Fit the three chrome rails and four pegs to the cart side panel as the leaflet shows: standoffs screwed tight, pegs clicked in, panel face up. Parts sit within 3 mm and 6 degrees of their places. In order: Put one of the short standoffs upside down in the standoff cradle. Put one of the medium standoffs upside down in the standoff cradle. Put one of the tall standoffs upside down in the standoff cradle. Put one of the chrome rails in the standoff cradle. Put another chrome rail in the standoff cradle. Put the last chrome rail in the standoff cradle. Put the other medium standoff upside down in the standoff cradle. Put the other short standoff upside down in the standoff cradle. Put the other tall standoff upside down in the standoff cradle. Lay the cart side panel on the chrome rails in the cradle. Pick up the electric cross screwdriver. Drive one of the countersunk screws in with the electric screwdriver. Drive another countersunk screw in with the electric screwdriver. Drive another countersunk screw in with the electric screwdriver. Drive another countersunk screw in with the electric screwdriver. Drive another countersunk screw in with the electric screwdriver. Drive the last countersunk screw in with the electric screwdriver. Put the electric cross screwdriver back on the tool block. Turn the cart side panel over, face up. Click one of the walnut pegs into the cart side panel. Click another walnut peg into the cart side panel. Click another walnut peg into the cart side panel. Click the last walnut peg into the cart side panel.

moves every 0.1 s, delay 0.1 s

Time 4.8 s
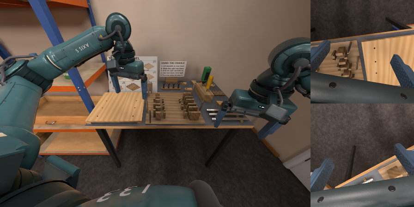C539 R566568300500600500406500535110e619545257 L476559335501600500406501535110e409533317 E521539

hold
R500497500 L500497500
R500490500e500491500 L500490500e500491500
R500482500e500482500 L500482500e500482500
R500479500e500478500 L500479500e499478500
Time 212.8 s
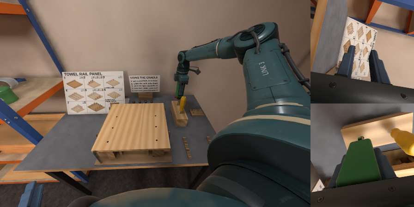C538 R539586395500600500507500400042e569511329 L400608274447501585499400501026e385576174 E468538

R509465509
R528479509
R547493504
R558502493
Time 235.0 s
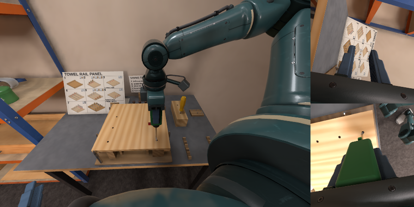C538 R500570318500600502507502400042e572495318 L400608274447501585499400501026e385576175 E468538

hold
hold
hold
hold
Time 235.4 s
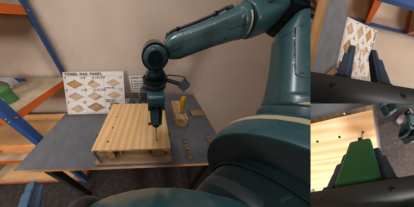C538 R500570318500600501507501400042e572495318 L400608274447501585499400501026e385576175 E468538

hold
hold
hold
hold
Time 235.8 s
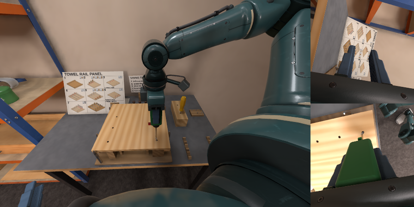C538 R500570318500600501507502400042e572495318 L400608274447501585499400501026e385576175 E468538

hold
hold
hold
hold
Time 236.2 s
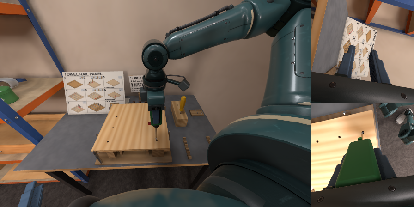C538 R500570318500600501507502400042e572495318 L400608274447501585499400501026e385576175 E468538

hold
hold
hold
hold
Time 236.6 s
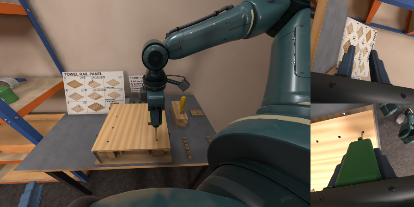C538 R500570318500600501507501400042e572495318 L400608274447501585499400501026e385576175 E468538

hold
hold
hold
hold
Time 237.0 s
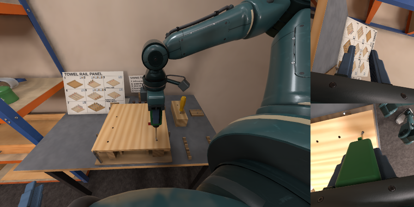C538 R500570318500600501507501400042e572495318 L400608274447501585499400501026e385576175 E468538

hold
hold
hold
hold
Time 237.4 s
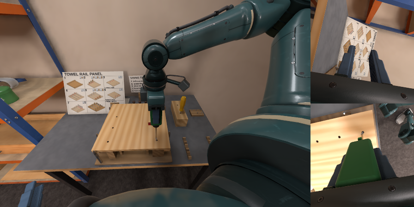C538 R500570318500600501507501400042e572495318 L400608274447501585499400501026e385576175 E468538

hold
R502504499
R503499499
R503495498
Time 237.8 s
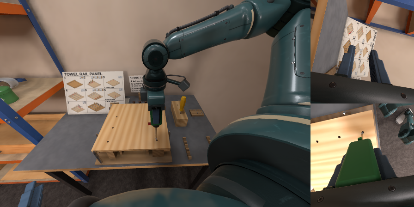C538 R500570317500600501507501400042e573495318 L400608274447501585499400501026e385576174 E468538

R503492497
R501493499
hold
hold
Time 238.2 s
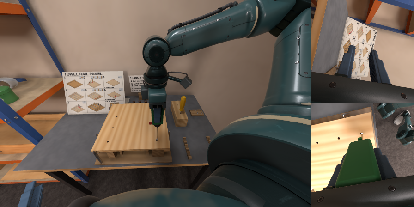C538 R501568317500600500507500400042e573495317 L400607274447501585499400501026e385576174 E468538

hold
R501499500500493502500
R502500500500484503500
R502501500500477502500
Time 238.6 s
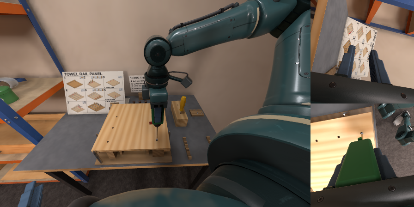C538 R501568317498600500518500402042e576496317 L400608274447501585499400501026e385576174 E468538

R500503499500477500500
R499504500500493500500
R499504501500514500500
R500502501500534500500
